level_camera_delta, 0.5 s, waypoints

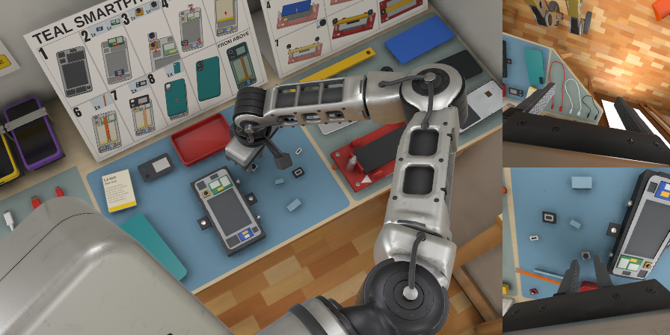R -2 942 422, -1 100 0, -59 0 -81, 27. L -373 693 53, 0 100 0, -84 0 -54, 110. Base. Camera 981, 0 92 39, 100 0 0

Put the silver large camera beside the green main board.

R500525500500501500500 B500500500
